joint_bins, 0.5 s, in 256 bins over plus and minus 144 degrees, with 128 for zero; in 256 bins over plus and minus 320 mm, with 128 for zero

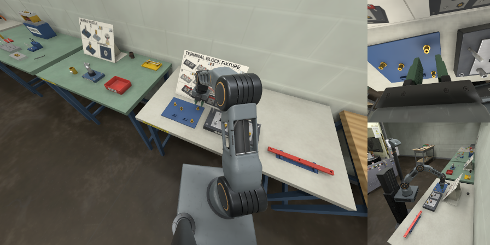R joints -14 40 85 0 55 34, 570 130 83, 0 0 -100, -34 -94 1, 31. Torso joints 505. Base. Camera 11 174 670, 55 6 -83, 10 -99 0

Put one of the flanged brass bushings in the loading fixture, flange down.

128 130 128 128 127 128 83 128 128 128 128
